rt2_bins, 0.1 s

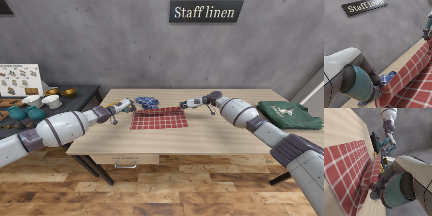R 890 -177 887, 58 42 -70, -29 91 30, 0, tips 22 70 145, 34 56 150, 5 68 154. L 842 222 903, 50 -35 -79, -65 45 -61, 0, tips 18 -52 153, 30 -62 155, 3 -62 154. Base. Head 0 40. Camera 200 0 1455, 76 0 -64, 0 -100 0

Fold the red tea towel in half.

0 122 128 126 128 128 128 255 128 128 128 128 128 128 128 128 128 122 128 125 128 128 128 255 128 128 128 128 128 128 128 128 128 128 128 128 128 128
